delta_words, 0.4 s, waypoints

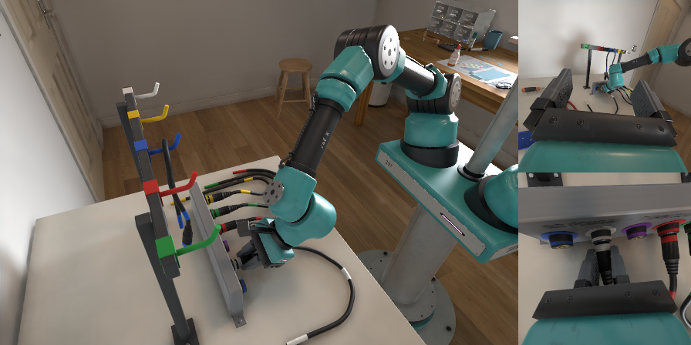R -22 606 402, -68 73 -8, -38 -26 89, 21. L 463 326 239, -95 -28 15, 16 0 99, 94. Camera 665, 0 65 76, 100 -1 0

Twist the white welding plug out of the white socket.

R right 5 up 1 away 1 tipaway 16 ccw 1 tipleft 7 close 21 L right 0
